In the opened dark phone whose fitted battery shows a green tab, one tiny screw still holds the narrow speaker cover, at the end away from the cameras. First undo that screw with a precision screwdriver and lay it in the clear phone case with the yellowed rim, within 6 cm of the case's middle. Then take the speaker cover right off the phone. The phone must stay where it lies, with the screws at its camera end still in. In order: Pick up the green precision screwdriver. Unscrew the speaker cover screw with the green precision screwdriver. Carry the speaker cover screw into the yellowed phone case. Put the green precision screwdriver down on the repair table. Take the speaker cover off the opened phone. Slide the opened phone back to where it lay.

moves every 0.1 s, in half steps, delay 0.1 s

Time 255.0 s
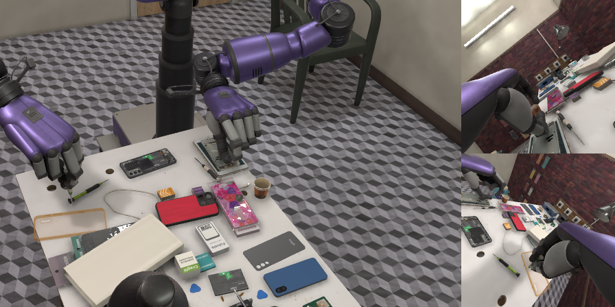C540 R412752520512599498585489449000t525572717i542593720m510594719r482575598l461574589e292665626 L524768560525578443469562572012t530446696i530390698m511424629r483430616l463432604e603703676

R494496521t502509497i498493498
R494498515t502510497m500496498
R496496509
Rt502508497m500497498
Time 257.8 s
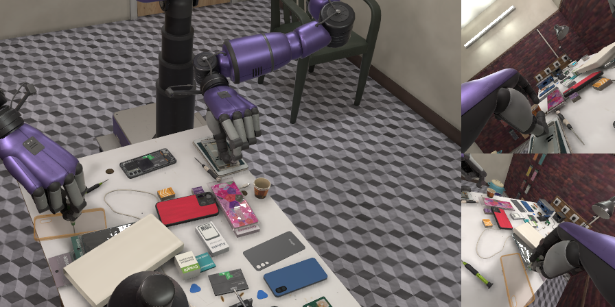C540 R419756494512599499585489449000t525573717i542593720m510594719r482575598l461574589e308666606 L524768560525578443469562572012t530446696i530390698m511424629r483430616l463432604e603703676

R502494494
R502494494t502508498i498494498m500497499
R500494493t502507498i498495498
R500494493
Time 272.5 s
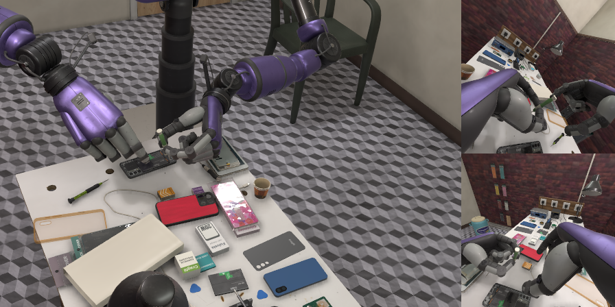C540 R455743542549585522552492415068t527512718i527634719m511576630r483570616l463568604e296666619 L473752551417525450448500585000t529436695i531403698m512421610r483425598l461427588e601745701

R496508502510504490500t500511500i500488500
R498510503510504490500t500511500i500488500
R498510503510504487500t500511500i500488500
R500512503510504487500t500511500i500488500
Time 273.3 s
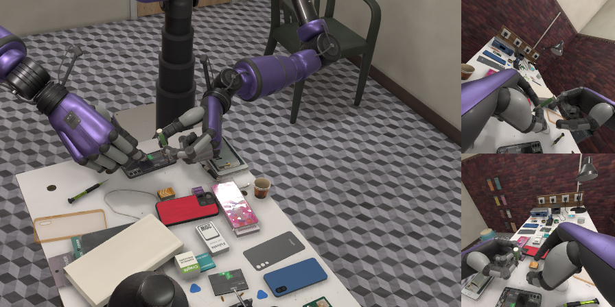C540 R456748543563571532548497412023t527541718i528605720m511576630r483570616l463568604e296667620 L473752551417525450448500585000t529436695i531403698m512421610r483425598l461427588e601745701

R508518509510504490500t500513500
R514520511510504490500t500512500
R522522517509502492500t500501499i500497499
R530520520504502495500t500503498i501494498m500500497r500501497l501501497
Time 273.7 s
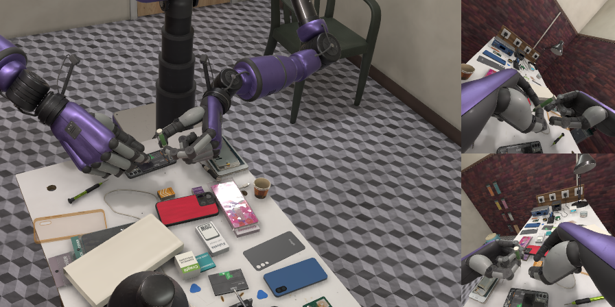C540 R459751545569563536547500412006t527557718i528603720m511576630r483570616l463568604e297669618 L473752551417525450448500585000t529436695i531403698m512421610r483425598l461427588e601745701

R530518520t500501500i500499500m500500501r500500499l501500500
R527514518t500506499i500497499m500500499r500500499l501500499
R522510514t500509498i500494498m500500495r500500495l500501496
R518508513t500510497i501492497m500499494l501501496
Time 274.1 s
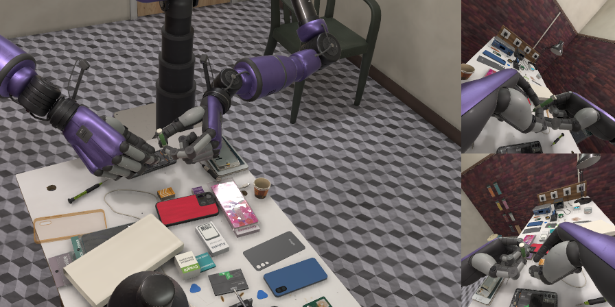C540 R466756549570562536546500411000t527562716i528597718m511576627r483571613l463569602e301671614 L473752551417525450448500585000t529436695i531403698m512421610r483425598l461427588e601744701

R510504510m500500494r500500495l501501496
R504500505t500503500m500500494r500501495l501501496
Rm500500495r500501495l501501496
Rm500500495r500501495l500501496
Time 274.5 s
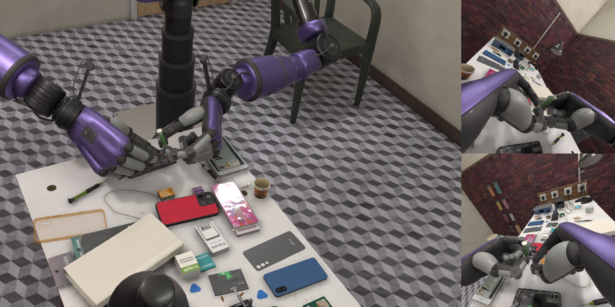C540 R468757550570562536546500411000t527568715i529592716m511577620r483571607l463570596e301671613 L473752551417525450448500585000t529436695i531403698m512421610r483425598l461427588e601745701

Rt499493503i498511504m500500510r500499510l501498509
hold
R500498503t500491502i498511502l500498508
R504500505
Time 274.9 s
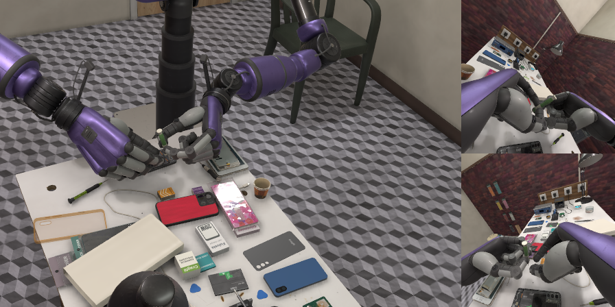C540 R468757550570562536546500411001t526562718i528602720m511576629r483570615l464568604e301671613 L473752551417525450448500585000t529436695i531403698m512421610r483425598l461427588e601745701

R508502506
R511506508
R514506508
R514506508e531504468
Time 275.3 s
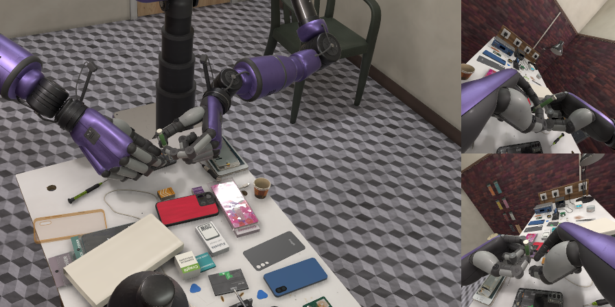C540 R470758551570562537546501411007t526558718i527605719m511577630r483570616l463568604e303671612 L473752551417525450448500585000t529436695i531403698m512421610r483425598l461427588e601745701

R514506508e531502468
R513508510501502498500e530504470
R511506508e524506475
R508504506
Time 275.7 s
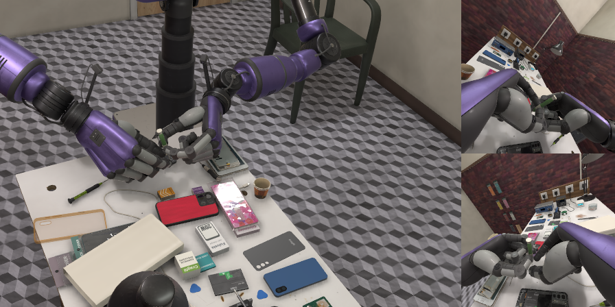C540 R473760552570561536546501411007t526558718i527605719m511577630r483570616l463568604e305671610 L473752551417525450448500585000t529436695i531403698m512421610r483425598l461427588e601744701

R506502505
R504500505
hold
hold
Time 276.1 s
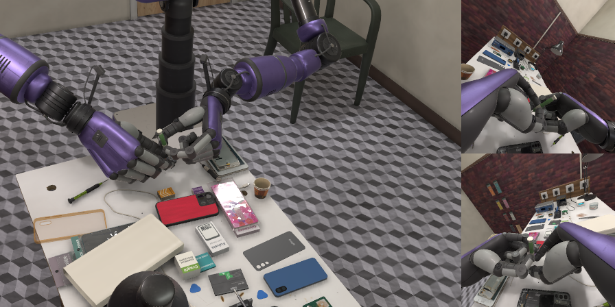C540 R474761553570561536545501411007t526558718i527605719m511577630r483570616l463568604e306671609 L473752551417525450448500585000t529436695i531403698m512421610r483425598l461427588e601745701

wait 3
R500496503
hold
R502496501
hold
hold
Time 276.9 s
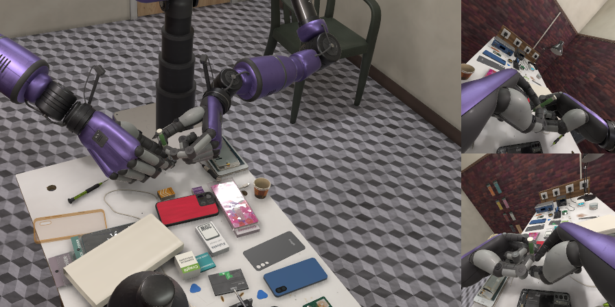C540 R474761552570561536545501411007t526558718i527605719m511577630r483570616l463568604e306671609 L473752551417525450448500585000t529436695i531403698m512421610r483425598l461427588e601745701

hold
R502500507
R506504509
R507506510
R507508510
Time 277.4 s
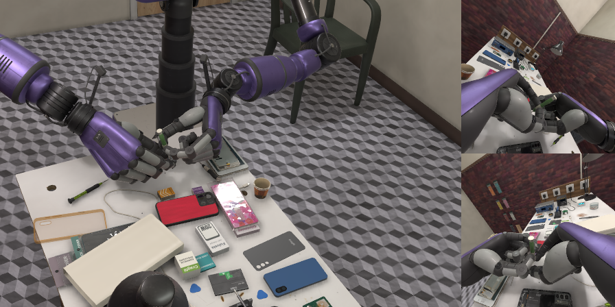C540 R475762553570561536545500411007t526558718i527605719m511577630r483570616l463568604e306671608 L473752551417525450448500585000t529436695i531403698m512421610r483425598l461427588e601745701

R507506508
R505504506
hold
R501498506
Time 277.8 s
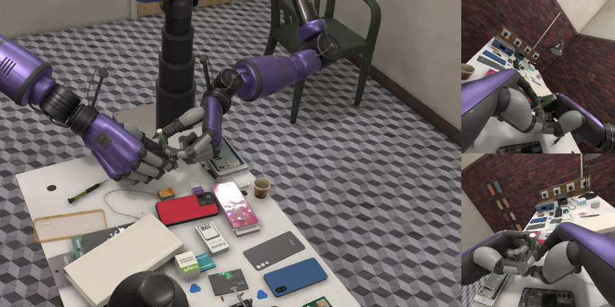C540 R476764554571561536545501411007t526558718i527605719m511577630r483570616l463568604e308671607 L473752551417525450448500585000t529436695i531403698m512421610r483425598l461427588e601745701

hold
hold
Rt500506500i500497501
hold
Rt500506500i501495500 Lt501492497i502513493
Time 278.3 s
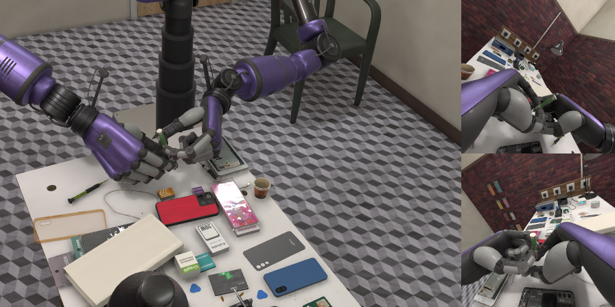C540 R476764554570561536545501411004t526561718i527604720m511577630r483570616l463568604e308671607 L473752551417525450448500585000t529436695i531403698m512421610r483425598l461427588e601745701

Rt500505500i501493500
Rt500505500i501493500
Rt500505500i501494500
Rt500505500i501494500
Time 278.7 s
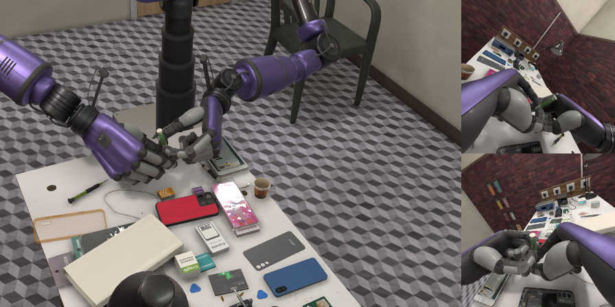C540 R476764554570561536545501411000t527567718i528596720m511577630r483570616l463568604e308671607 L473752551417525450448500585000t529436695i531403698m512421610r483425598l461427588e601745701

Rt500502500i500497500
Rt500504499i501494498m500500499r499500499l500500499
Rt500507498i501491497m500500494r500500495l501501496
Rt501509497m500499494l501501495
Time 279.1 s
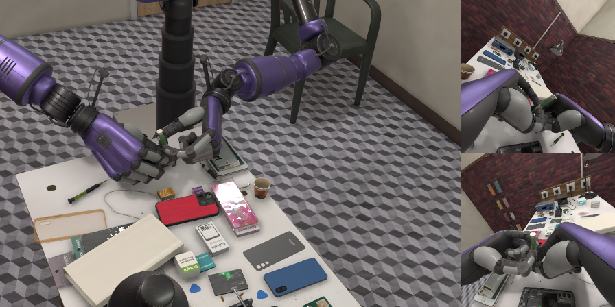C540 R476764554570561536545501411000t526569718i530588719m511577629r483570615l463568604e308671607 L473752551417525450448500585000t530436695i531403698m512421609r483425598l461427588e601745701

Ri500499499m500500494r500500495l502501495
Rt502507499i500499500m500500494r500500495l501501496
Rt502505499i500501500m500500495r500501495l500501496
Rm500500495r500501495l500501496
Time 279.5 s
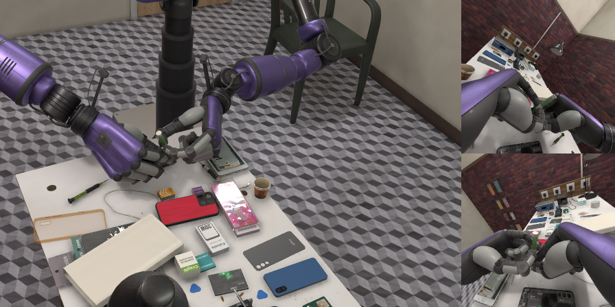C540 R476764554570561536545501411000t524572718i530585718m511576620r483570608l463570597e308671607 L473752551417525450448500585000t531436695i531403698m512421609r483425598l461427588e601744701

Rt502505499i500499500m500501497r499502497l500501497
R500494503498500499500m500501499r499502498
hold
hold
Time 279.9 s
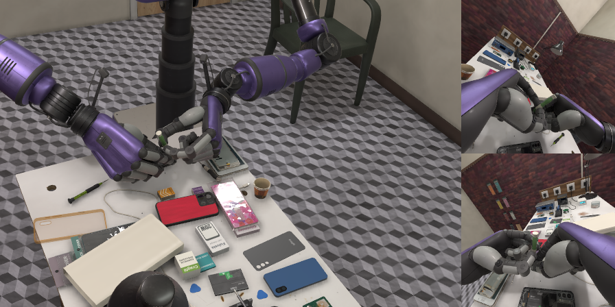C540 R476764554570561536546500411000t524573718i530585718m511577616r483572604l462571594e308671607 L473752551417525450448500585000t531436695i531403698m512421609r483425598l461427588e601744701

hold
Rl501500500
R501496506
hold
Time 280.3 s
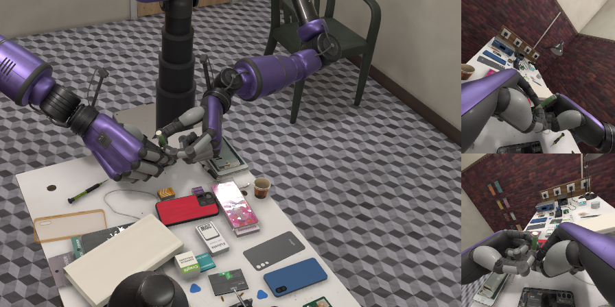C540 R476764554571561536546500411000t524573718i530586719m511577617r483572604l462571594e307671607 L473752551417525450448500585000t531436695i531403698m512421609r483425598l461427588e601744701

hold
hold
R500500503
R502504504
